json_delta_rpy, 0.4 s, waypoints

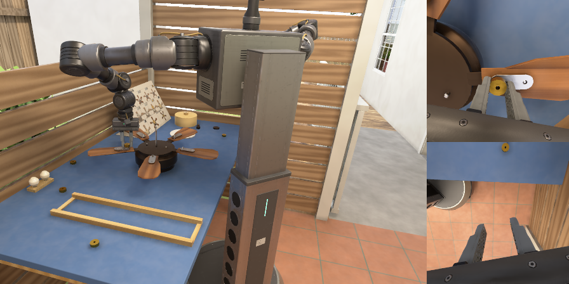R 425 -350 1067, 0 0 -100, 90 -45 0, 40. L 359 411 889, 0 0 -100, 34 94 0, 25. Base. Camera -896 661 1436, 80 -45 -39, -47 -88 6

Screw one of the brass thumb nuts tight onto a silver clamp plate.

{"right": {"position": {"x": 0.2, "y": 0.0, "z": -0.2}}, "left": {"position": {"x": 0.1, "y": 0.0, "z": 0.0}, "rotation": {"roll": 0.0, "pitch": 0.0, "yaw": -58.4}, "grip": 0.14}}
